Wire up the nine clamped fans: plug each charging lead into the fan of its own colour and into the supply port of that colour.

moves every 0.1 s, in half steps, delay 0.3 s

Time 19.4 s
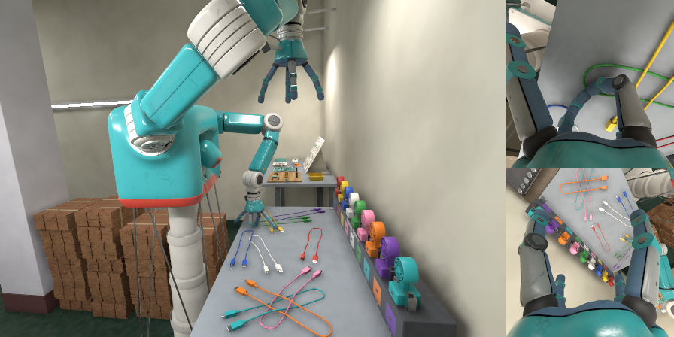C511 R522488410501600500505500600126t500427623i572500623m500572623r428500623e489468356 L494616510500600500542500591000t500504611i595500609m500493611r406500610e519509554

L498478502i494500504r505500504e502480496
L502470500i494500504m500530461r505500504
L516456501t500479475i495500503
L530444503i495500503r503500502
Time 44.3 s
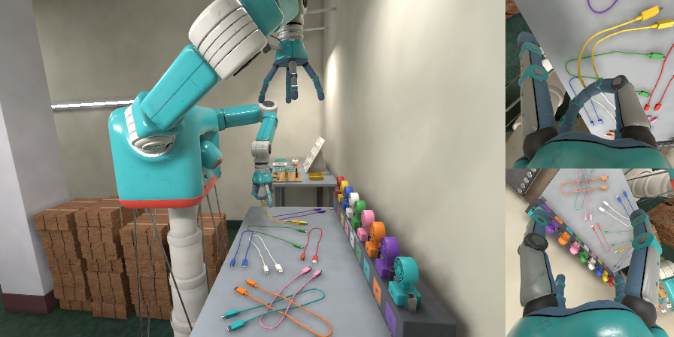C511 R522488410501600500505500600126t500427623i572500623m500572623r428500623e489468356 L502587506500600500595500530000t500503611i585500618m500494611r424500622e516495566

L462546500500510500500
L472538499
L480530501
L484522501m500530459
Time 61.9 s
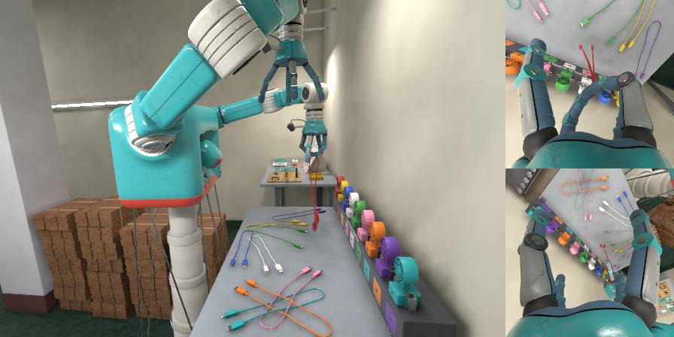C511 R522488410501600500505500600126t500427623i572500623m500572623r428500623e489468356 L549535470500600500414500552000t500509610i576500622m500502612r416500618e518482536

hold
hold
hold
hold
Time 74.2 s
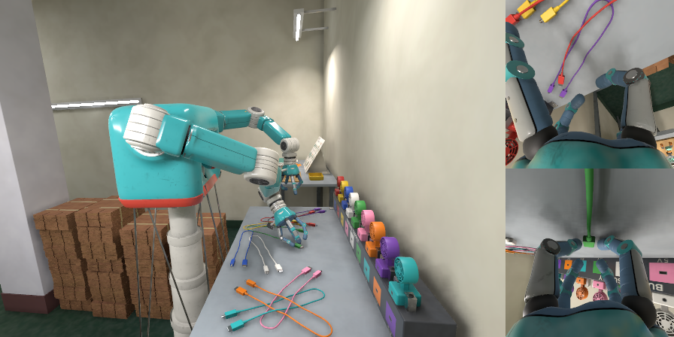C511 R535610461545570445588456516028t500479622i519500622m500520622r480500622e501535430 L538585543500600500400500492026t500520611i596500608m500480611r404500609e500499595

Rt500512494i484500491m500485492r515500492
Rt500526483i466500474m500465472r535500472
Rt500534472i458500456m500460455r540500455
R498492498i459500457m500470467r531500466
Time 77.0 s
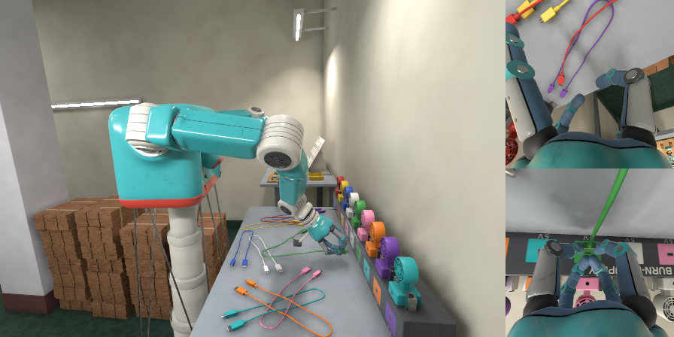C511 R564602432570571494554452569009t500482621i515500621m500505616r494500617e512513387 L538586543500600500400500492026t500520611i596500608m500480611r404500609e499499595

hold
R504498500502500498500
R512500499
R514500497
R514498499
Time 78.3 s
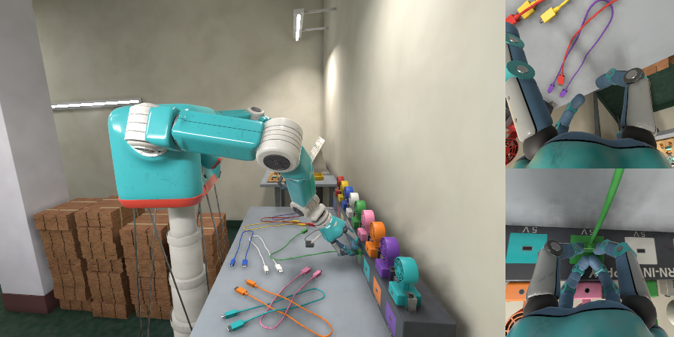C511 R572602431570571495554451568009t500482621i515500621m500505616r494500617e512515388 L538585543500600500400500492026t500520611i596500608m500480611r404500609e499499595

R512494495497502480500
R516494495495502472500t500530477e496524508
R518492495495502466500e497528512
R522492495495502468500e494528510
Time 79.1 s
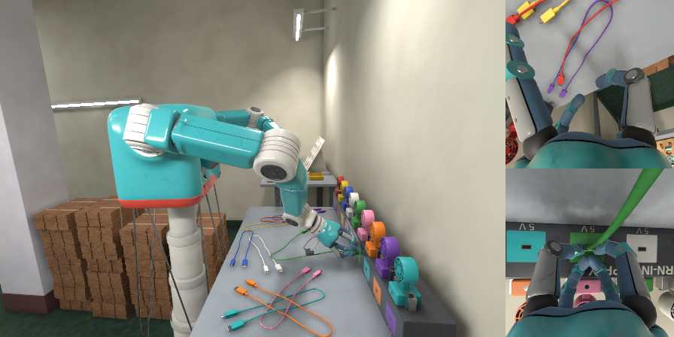C511 R572603432584553493542442570007t500483620i515500621m500504615r495500616e510522390 L538585543500600500400500492026t500520611i596500608m500480611r404500609e499499595

hold
R512492497500502496500t500525482i465500470m500477477r525500477
R498494500500500500500t500509496i486500493m500491494r510500494
R496496500t500499500i501500500m500501500r499500500
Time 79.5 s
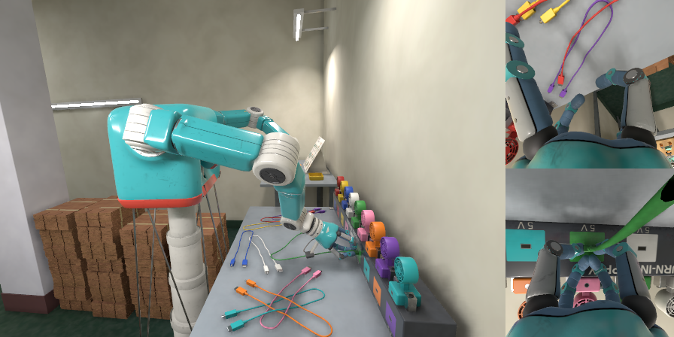C511 R572603432586551493540441571007t500483620i515500621m500504615r495500616e510522390 L538585543500600500400500492026t500520611i596500608m500480611r404500609e499499595

R494494500i500500499
R480482503t500499499i501500499m500501499r499500499
R464470508500502500500t500499499i501500499m500501499r499500499
R448460510500516502500t500493500i508500500m500511502r490500502e506476506
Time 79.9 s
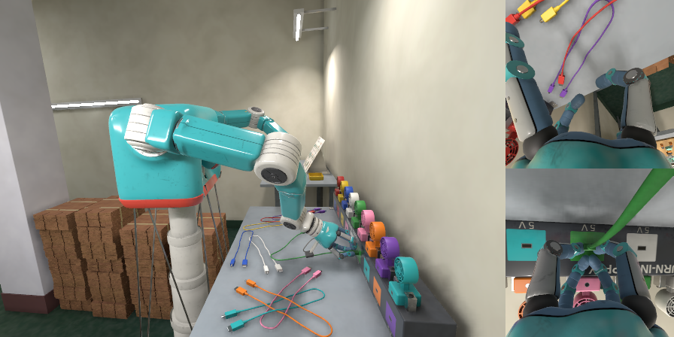C511 R572602431586551493540442571012t500481621i517500622m500506617r493500617e510522389 L538586543500600500400500492026t500520611i596500608m500480611r404500609e500499595

R438456509500530506500t500492502i510500502m500516505r486500504
R434458505502542508500i509500502m500517506r485500505
R432462495504548510500t500497502m500513505r488500504
R431462485504554510500t500498501i503500501m500508503r492500503
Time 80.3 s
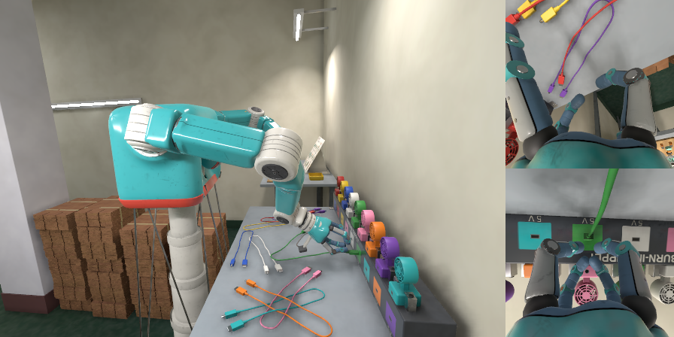C511 R563596433584552487546442567021t500477621i521500621m500511617r488500618e511518389 L538585543500600500400500492026t500520611i596500608m500480611r404500609e500499595

R429466479504558510500t500502501i498500501m500501502r499500502e501506512
R425480481506560510500t500504499i493500498m500493498r506500499e501508522
R421494487508562508500t500518493i474500488m500474488r526500488e503502532
R422510495508560508500t500504499i493500498m500493498r506500498e504500542
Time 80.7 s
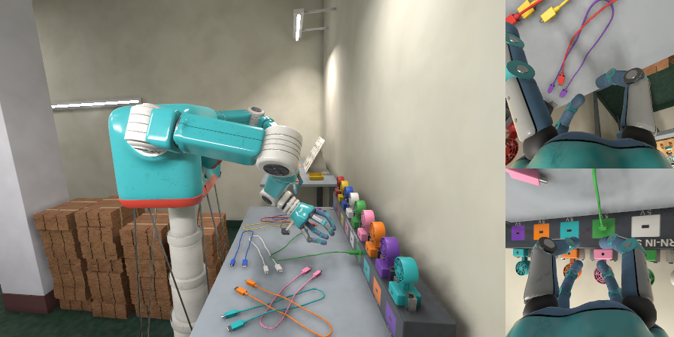C511 R551589431573558463568444547040t500472623i527500623m500526623r475500622e511519391 L538586543500600500400500492026t500520611i596500608m500480611r404500609e500499595

R424518501508558506500t500514494i481500490m500482490r519500490e504496544
R426524505508554504500t500492504i513500506m500514506r487500506e502500540
R430526505508548504500e499504530
R436524505508538504500e499502526
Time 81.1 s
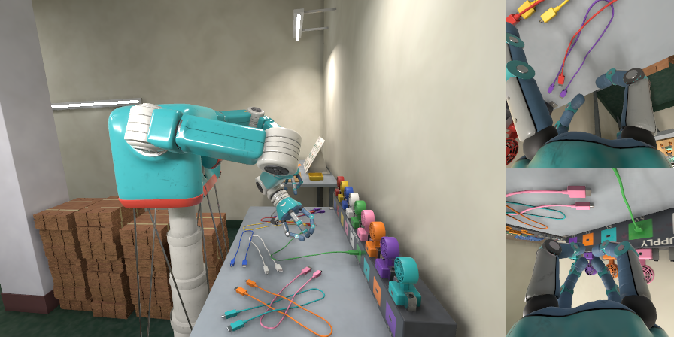C511 R531589428543566438585447503015t500483620i512500618m500511618r488500618e512519400 L538585543500600500400500492026t500520611i596500608m500480611r404500609e500499595

R444522504506528502500e499498526
R466512503502516500500e501494514
Rr498500500
R498498500
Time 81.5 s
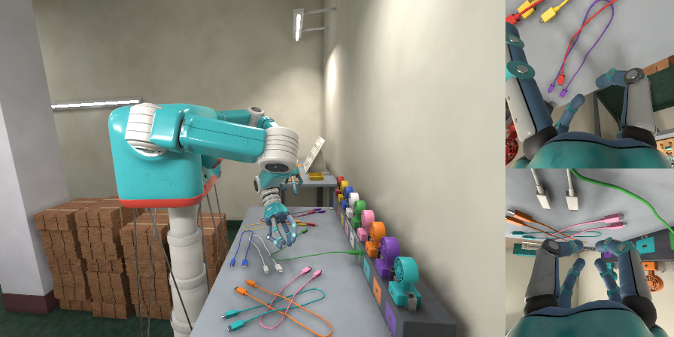C511 R518594429522570432583450475031t500477623i521500622m500521622r479500622e512519405 L538585543500600500400500492026t500520611i596500608m500480611r404500609e499499595

hold
R498500498502500502500
R502514492508500508500
R503532484515502513500
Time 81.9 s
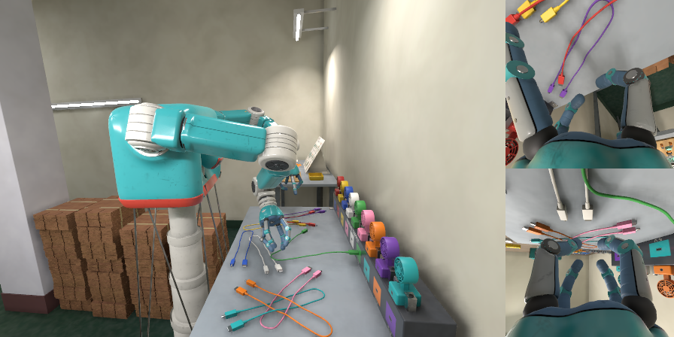C511 R514596429517570431581450469035t500476623i524500623m500524623r476500623e512519407 L538586543500600500400500492026t500520611i596500608m500480611r404500609e500499595

R503542482517502515500
R503542486517502513500
R502538492510502510500
R498530498504500504500t500502500i498500500m500498500r502500500
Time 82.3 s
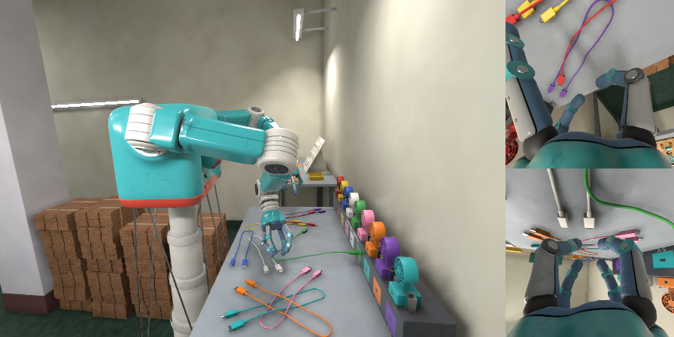C511 R514603427510577437584460464035t500476623i524500623m500524623r476500623e512521401 L538585543500600500400500492026t500520611i596500608m500480611r404500609e500499595

R496522500t500507497i490500496m500490496r510500496
R496516502t500502500i498500500m500498500r502500500
R498510502t500509496i487500494m500487494r513500494
Rt500511495i485500494m500484493r515500493
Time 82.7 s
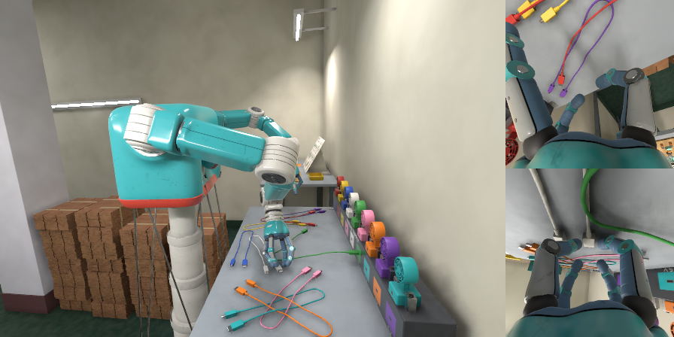C511 R514609426506581441586465462033t500477623i523500623m500523623r476500623e511525398 L538585543500600500400500492026t500520611i596500608m500480611r404500609e500499595

Rt500520488i474500483m500472482r527500482
Rt500530478i463500467m500467470r533500470
R498494498t500532474i460500460m500471470r530500470
R498482498t500530475i460500459m500474472r528500472
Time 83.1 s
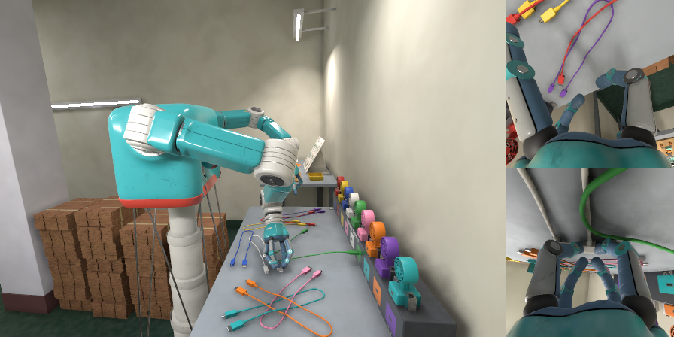C511 R514611426507581441586465462014t500482621i516500620m500509617r491500617e510526399 L538585543500600500400500492026t500520611i596500608m500480611r404500609e500499595

R498466498t500528478i459500460m500475475r528500474
R498452500t500522486i462500469m500480483r523500483e510464496
R498458500t500517490i467500476m500485489r518500488e508468496
R500478500t500519488i464500473m500482486r520500486
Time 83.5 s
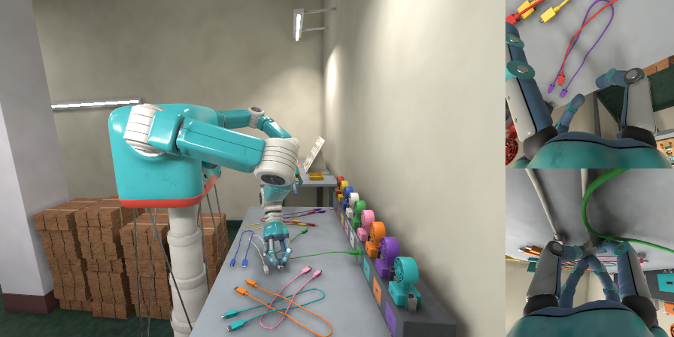C511 R514608426507581441586465462002t500488618i518500621m500503614r494500614e511524398 L538586543500600500400500492026t500520611i596500608m500480611r404500609e500499595

Ri463500471m500482485r520500485
Rt500516490i465500474m500484487r518500487
Ri464500472r519500486
Rt500516489i462500469m500482484r521500484
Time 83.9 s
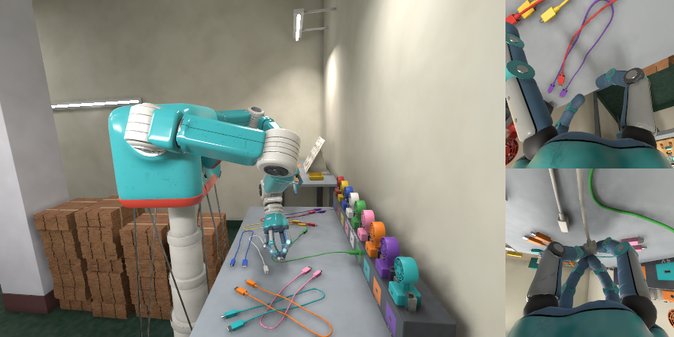C511 R514603426507581441585465462000t500489618i519500623m500503615r494500616e512520397 L538585543500600500400500492026t500520611i596500608m500480611r404500609e500499595

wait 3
R502498496494500492500
R506498492485500485500
R510498492481498483500
R510500492483498485500i462501468
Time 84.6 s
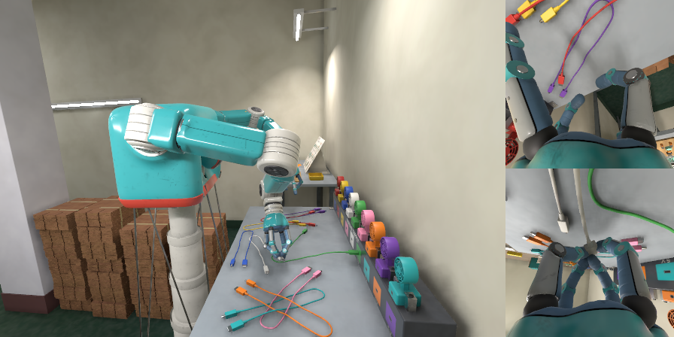C511 R514603426507580441585464462000t500490618i519500623m500503615r494500616e512520398 L538585543500600500400500492026t500520611i596500608m500480611r404500609e500499595

R504514494490500490500
R500528498i462501468
R498528500i462501468
R498522502t500512492i468501478m500486488r516500488
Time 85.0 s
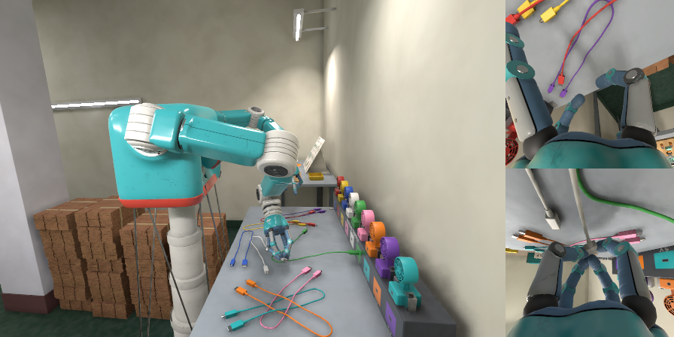C511 R516603424516572432581452467000t500490618i519500623m500503615r494500616e512522403 L538586543500600500400500492026t500520611i596500608m500480611r404500609e500499595

R498512500t500504498i488501495m500495497r506500497
Rt500499500i501500500m500501500r499500500
Rt500498500i501500500m500502500r498500500
Rt500497500i502500499m500502500r498500500
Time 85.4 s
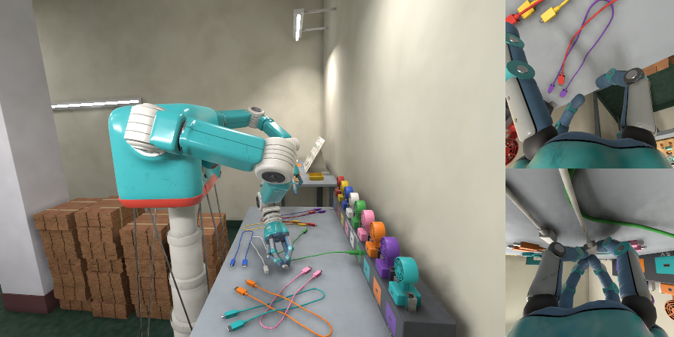C511 R517609424516571431580450468000t500490618i520500623m500503615r494500616e510527405 L538586543500600500400500492026t500520611i596500608m500480611r404500609e500499595

Rt500496500i502500499m500503500r497500500
Rt500489503i505500499m500513504r489500504
Rt500485504m500516506r487500505
Rt500490503i503500500m500516505r487500505
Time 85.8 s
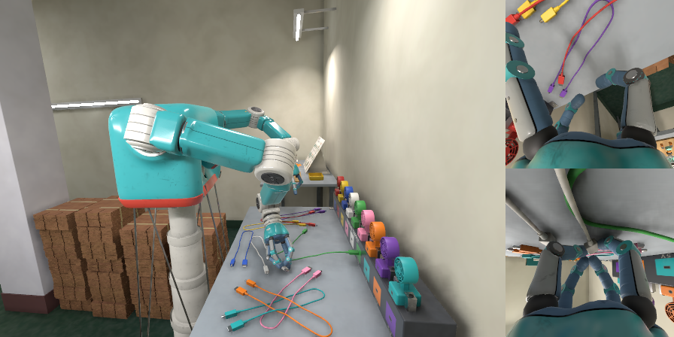C511 R517609424516571431580450468007t500486619i524500624m500507616r490500617e510527405 L538585543500600500400500492026t500520611i596500608m500480611r404500609e500499595

Rm500511503r491500503
R498496500t500499501m500507502r494500502
R498486500
R500474500
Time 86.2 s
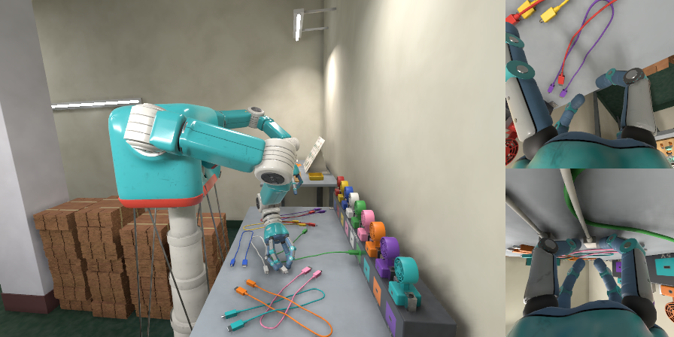C511 R517609424516571431580450468033t500474622i527500623m500520621r479500621e510527405 L538585543500600500400500492026t500520611i596500608m500480611r404500609e500499595

R500462500
R498454500t500503500i497500500m500498500r502500500e510466496
R498450500t500510497i487500495m500487495r514500495e512450501
R498450498t500503500i497500500m500498500r502500500e510448508
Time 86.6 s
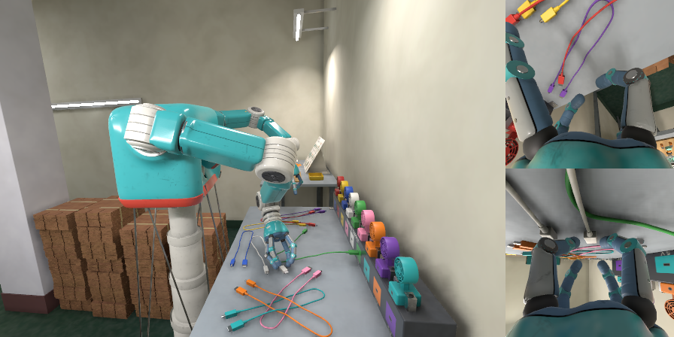C511 R517607424516571431580450468041t500473623i527500623m500526623r474500623e511525404 L538586543500600500400500492026t500520611i596500608m500480611r404500609e500499595

R498466500t500510496i485500494m500485494r515500494e506464506
R498488500t500497501i504500502m500505502r495500502
hold
Rm500508503
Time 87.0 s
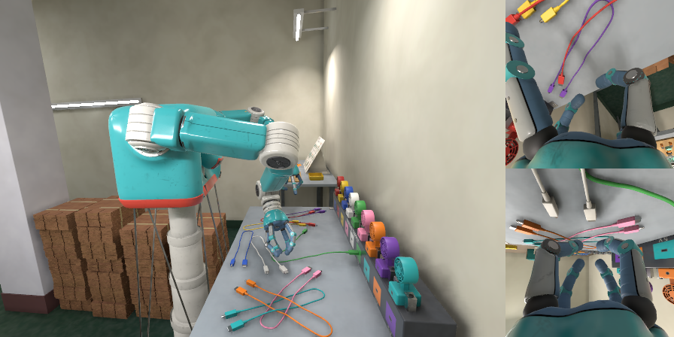C511 R517596424517571431580450468029t500479622i521500621m500520621r480500621e513514404 L538585543500600500400500492026t500520611i596500608m500480611r404500609e500499595

R500502502500498502500
R500528508498488508500t500499501
R501554512495480514500
R500560510496484510500
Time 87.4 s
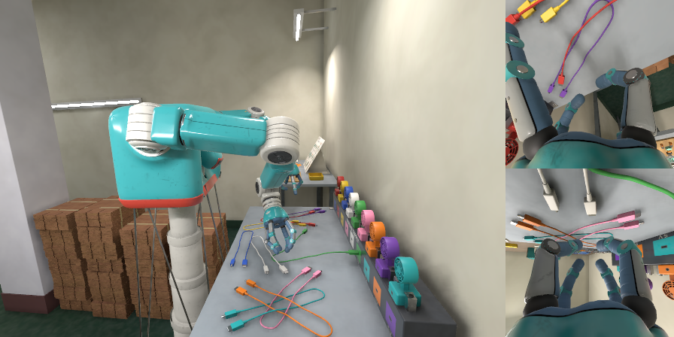C511 R517596424516571431581450468034t500476623i523500622m500523623r477500623e513514404 L538586543500600500400500492026t500520611i596500608m500480611r404500609e500499595

R498550506498492506500t500502500i498500500m500498500r502500500
R498534502500496502500t500508497i490500496m500490496r510500496
R498520500t500502499i498500500m500498500r502500500
R498508500t500509497i489500496m500489496r511500496
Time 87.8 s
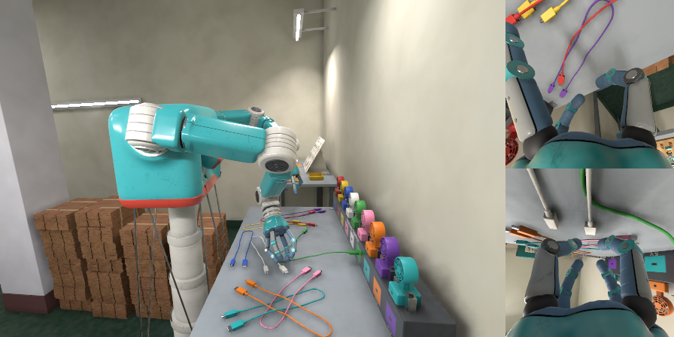C511 R517605426518570431587456477035t500476623i524500623m500524623r476500623e512521408 L538586543500600500400500492026t500520611i596500608m500480611r404500609e500499595

Rt500497501i504500502m500504502r496500502
Rt500497502i506500503
Ri506500503m500501503r499500503
Rt500506498i494500498m500491497r509500497
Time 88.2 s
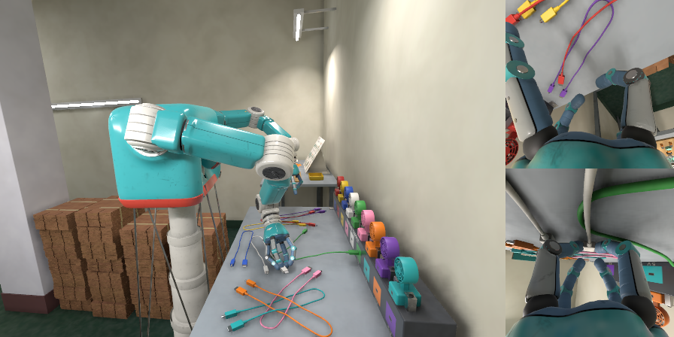C511 R517610426519570432587456479025t500480622i518500621m500518621r482500621e510525409 L538585543500600500400500492026t500520611i596500608m500480611r404500609e500499595

R498502498t500521488i473500482m500469480r531500480
Rt500532475i460500463m500459460r541500459
R498498498t500533472i459500457m500465462r535500461
R498488496t500531474m500470469r529500469
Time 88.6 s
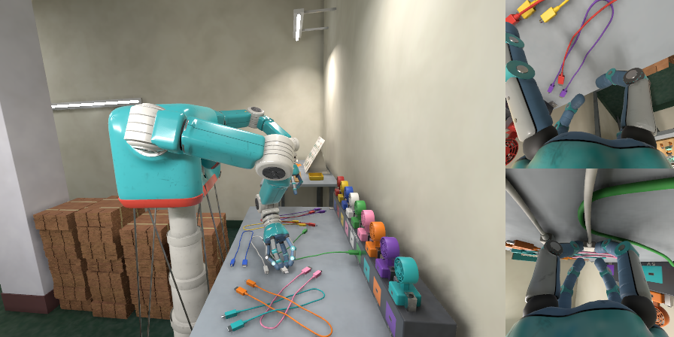C511 R517610426519571432587456479025t500480623i518500621m500518623r482500623e510525409 L538585543500600500400500492026t500520611i596500608m500480611r404500609e500499595

R498476498t500529476m500471470r528500471
R498458500t500527480i460500461m500473474r526500474
R498452500t500521486i464500469m500477481r522500481e510462496
R500466498t500516491i469501477m500483488r516500488e506474500
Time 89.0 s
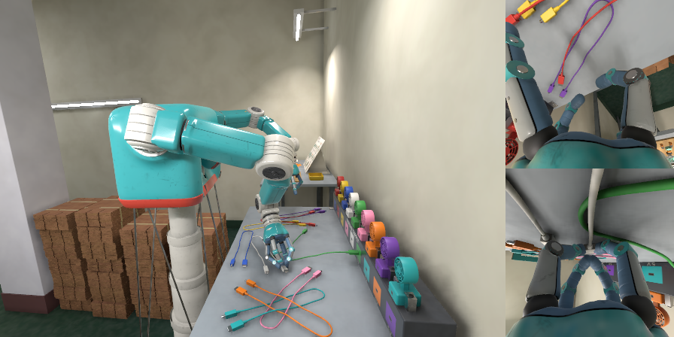C511 R517609426519571432588457479006t500486619i516500621m500505615r496500615e511523408 L538586543500600500400500492026t500520611i596500608m500480611r404500609e500499595

Rt500511495i476501485m500490494r509500494
Rt500510496i476501485m500491495r508500495
Rt500511495i476501485m500490494
R498494502500498500500t500513493i477501485r509500494
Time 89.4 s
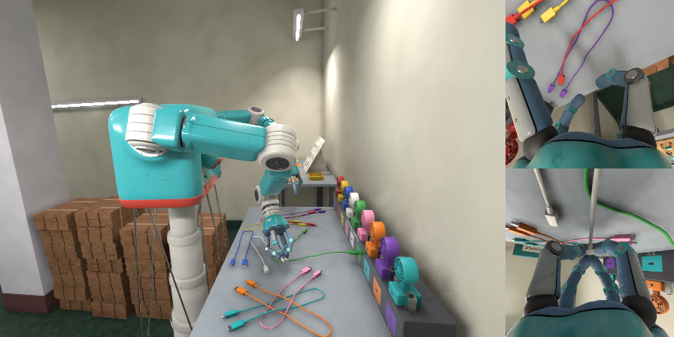C511 R517602426519571432587456479007t500485619i516500621m500505616r496500615e512518408 L538585543500600500400500492026t500520611i596500608m500480611r404500609e499499595

R509472512500486500500i478501486m500489493
R523452523500472500500i478501486
R544454542500462500500i477501486
R561470557498454502500i477502485
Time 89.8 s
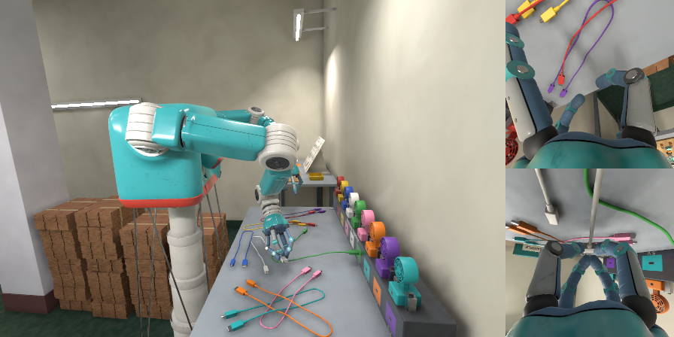C511 R517602426519571432588457479010t500483621i516500621m500506617r495500616e512518408 L538586543500600500400500492026t500520611i596500608m500480611r404500609e500499595

R571486567498444502500i477502485
R573496571500438500500i477502485e496478540
R573508571500438500500t500516492i475502483m500487491r512500492
R575518567500438502500t500519488i470501477m500482486r516500487
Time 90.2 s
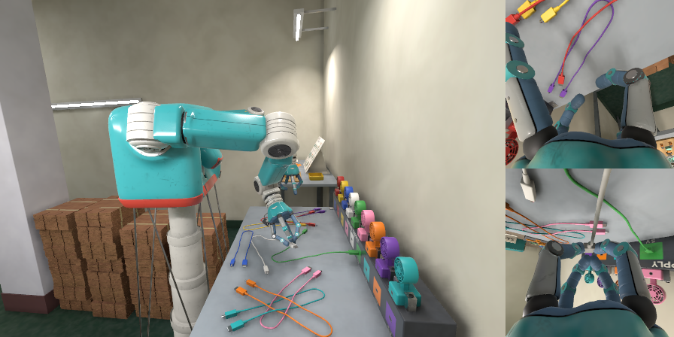C511 R529594436539570441590458509010t500483621i516500621m500506617r495500616e513509414 L538585543500600500400500492026t500520611i596500608m500480611r404500609e500499595

R578524555500440502500t500523485i467501472m500478482r520500483
R582526541500446500500t500526482i463501466m500475477r524500478
R583524518500452500500t500528479i461501460m500472472r526500473e502510490
R582520500500460500500t500530476i459501454m500470467r529500468e503510482
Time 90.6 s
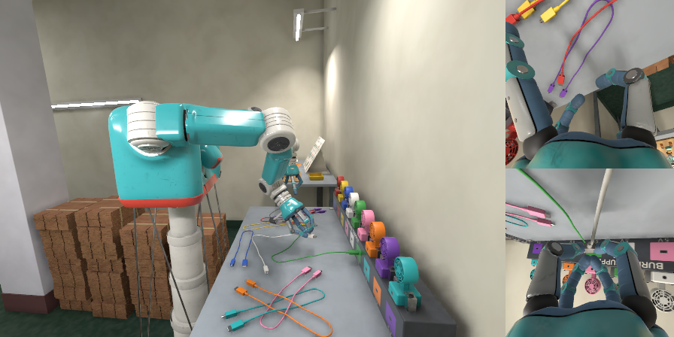C511 R546596452561571464577459549010t500483621i516500621m500506616r496500616e512509420 L538585543500600500400500492026t500520611i596500608m500480611r404500609e500499595

R572510491500476500500i459501454e501508484
R552504490i459501455m500470468
R526500497t500527480i460501458m500472472r526500472
Rt500522485i464502467m500477479r521500480
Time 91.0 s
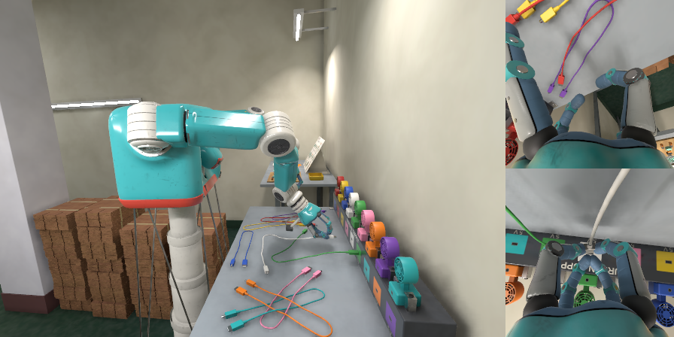C511 R563601456569571483559460570008t500485620i516500621m500505616r496500615e512511418 L538586543500600500400500492026t500520611i596500608m500480611r404500609e499499595

Rt501517490i469502475m500482486r516500487
R498496498t501511495i475503483m500489493r509500494
Rt501510495i476503483m500490494r508500494
Ri476503483r508500494
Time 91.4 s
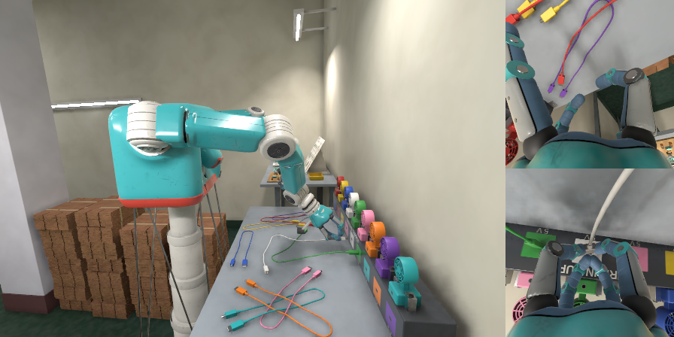C511 R570602455569571486556460572008t500485620i516500621m500506616r497500615e512512417 L538586543500600500400500492026t500520611i596500608m500480611r404500609e500498595

Rt501513494i476503484
R500498498510500498500t501514493i477503484
R504498496528500495500i477503485
R506498496530502497500i478503485
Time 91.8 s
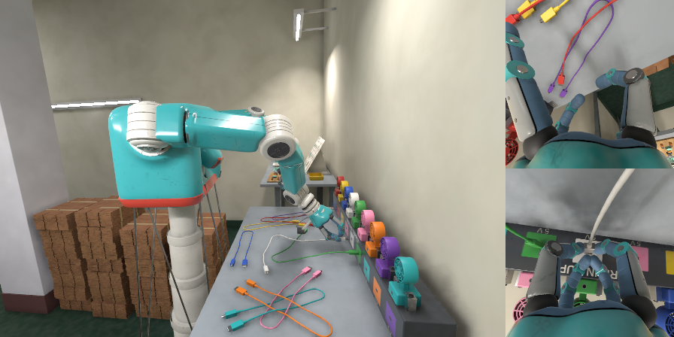C511 R570602454569571486556460572011t500482621i515500621m500507617r496500616e512512417 L538586543500600500400500492026t500520611i596500608m500480611r404500609e500498595

Ri477503485
R498496500504500498500i477503485
R498496500i477503485
R498498498500500500500i477503485
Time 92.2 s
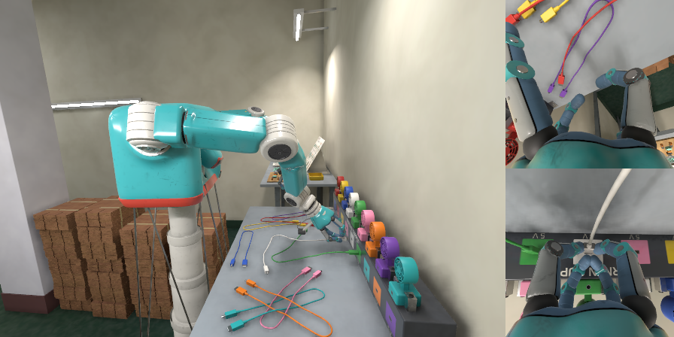C511 R571602454570571496556448564011t500482622i515500621m500507617r496500616e513513410 L538585543500600500400500492026t500520611i596500608m500480611r404500609e500498595

R504498498i477503485
R510496498i477503485
R512496497i477503485
R510496498i477503485
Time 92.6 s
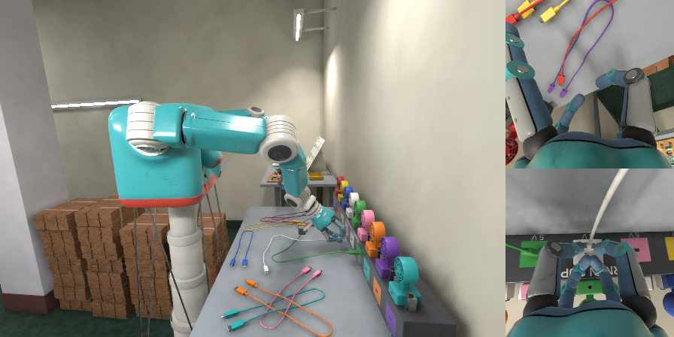C511 R571602454571570497556447564011t500482622i515500621m500507617r496500616e513513410 L538585543500600500400500492026t500520611i596500608m500480611r404500609e500498595

R506498500i477503485
R508496498t501516491i475503482m500487490r512500491
R510496498t501520488i471502477m500482486r516500487
R514496495t501524485i467502472m500478482r520500483
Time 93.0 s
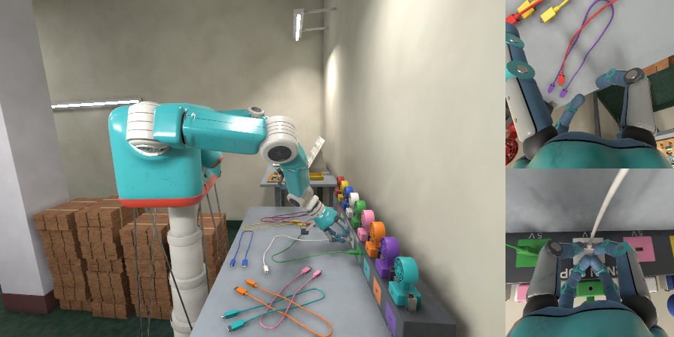C511 R573602453571571497556447564011t500482622i515500621m500507617r496500616e513514410 L538585543500600500400500492026t500520611i596500608m500480611r404500609e500498595

R520496493t501526482i464502466m500475477r523500478
R524496493t501529479i462502461m500472472r526500473
R522496493t501532475i460501455m500470467r528500468
Ri460501456m500470468r528500469
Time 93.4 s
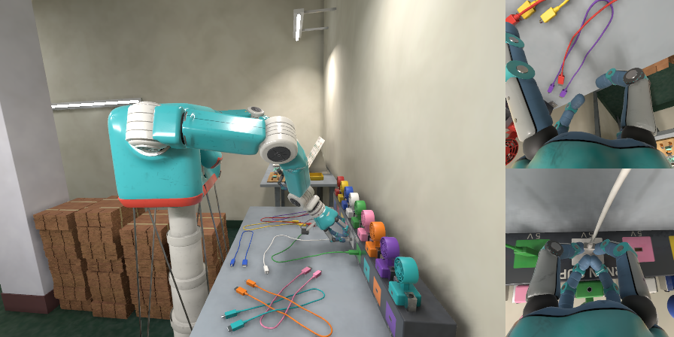C511 R574602454570571497556447564010t500483621i515500620m500506616r496500616e513514410 L538585543500600500400500492026t500520611i596500608m500480611r404500609e500498595

R512494493t500530475i460500457
Rt500527477m500470469
hold
hold
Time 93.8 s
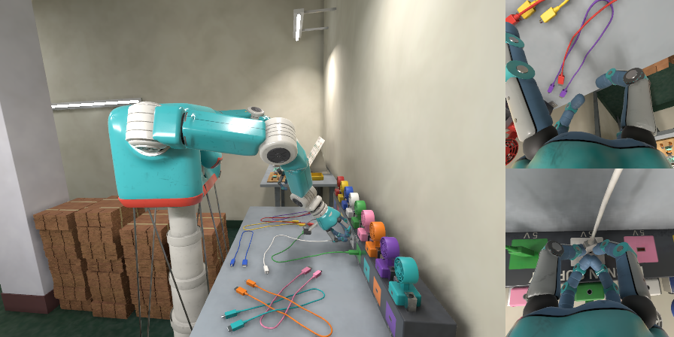C511 R575603454570572497556448564006t500487618i515500621m500506615r497500615e513515410 L538585543500600500400500492026t500520611i596500608m500480611r404500609e500498595

hold
hold
R506492494e500490502
R496492496
R488492501
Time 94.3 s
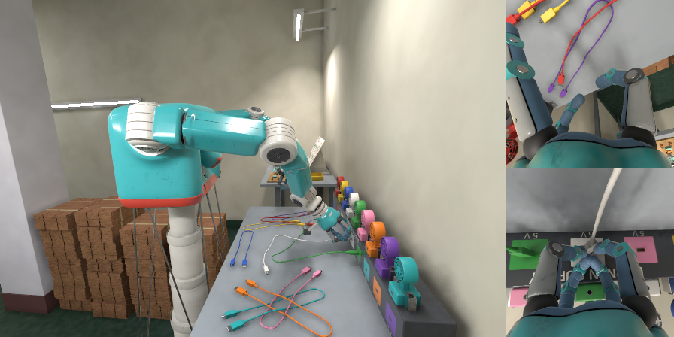C511 R575603454570572497556448564005t500488618i515500621m500506615r498500615e513515410 L538585543500600500400500492026t500520611i596500608m500480611r404500609e500498595

R480496503t500525480i461500458m500472472r525500473
R478496503t500520486i465500468m500476481r520500481
R482496501t500518489i468500473m500479485r517500485
R490496500m500479484
